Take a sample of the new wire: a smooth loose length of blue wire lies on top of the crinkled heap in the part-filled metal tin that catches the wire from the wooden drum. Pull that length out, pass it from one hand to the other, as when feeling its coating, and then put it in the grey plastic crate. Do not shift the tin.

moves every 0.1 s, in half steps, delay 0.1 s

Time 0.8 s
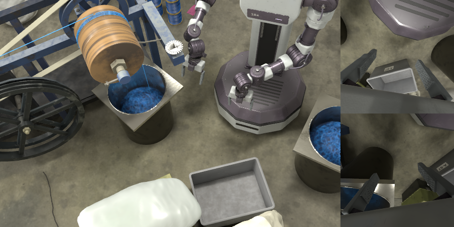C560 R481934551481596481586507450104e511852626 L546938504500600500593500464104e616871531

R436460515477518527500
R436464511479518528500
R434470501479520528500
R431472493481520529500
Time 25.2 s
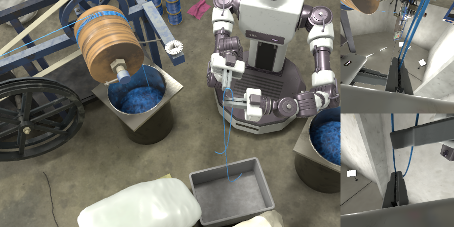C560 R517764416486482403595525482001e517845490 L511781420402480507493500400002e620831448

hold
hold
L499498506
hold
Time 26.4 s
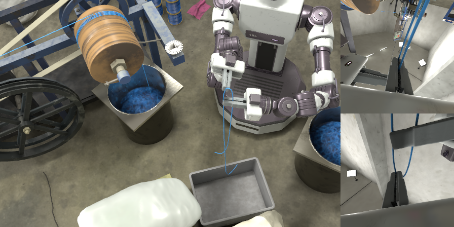C560 R517764416486482403595525482001e517845490 L511781420402481507493500400002e620831448

hold
hold
hold
hold
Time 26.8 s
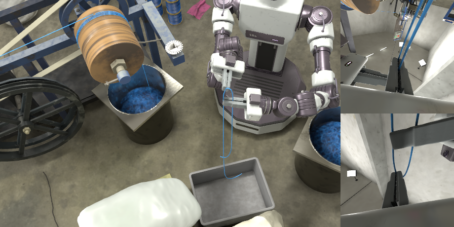C560 R517764416486482403595525482001e517845490 L511781420402481507493500400002e620831448

hold
hold
hold
hold
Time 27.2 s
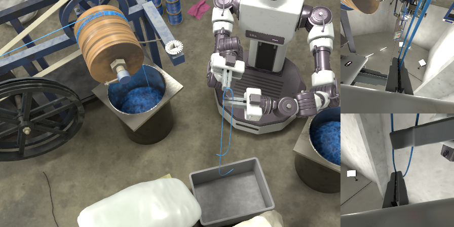C560 R517764416486482403595525482001e517845490 L511781420402481507493500400002e620831448

hold
hold
hold
hold
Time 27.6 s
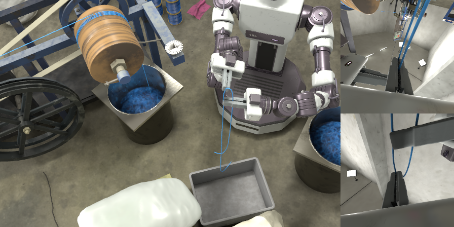C560 R517764416486482403595525482001e517845490 L511781420402481507493500400002e620831448

hold
hold
hold
hold
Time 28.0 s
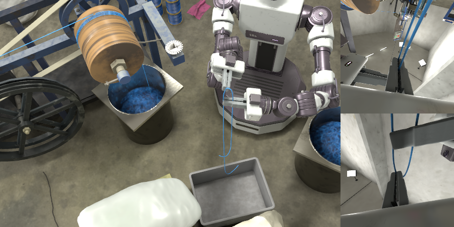C560 R517764416486482403595525482001e517845490 L511781420402481507493500400002e620831448

hold
hold
hold
hold
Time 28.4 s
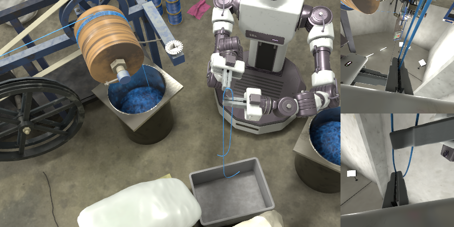C560 R517764416486482403595525482001e517845490 L511781420402481507493500400002e620831448

hold
hold
hold
hold
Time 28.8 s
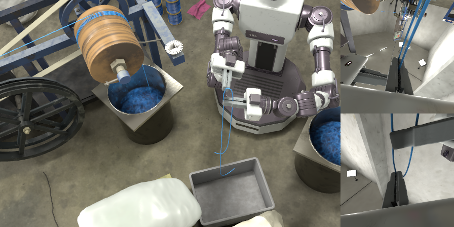C560 R517764416486482403595525482001e517845490 L511781420402481507493500400002e620831448

hold
hold
hold
hold
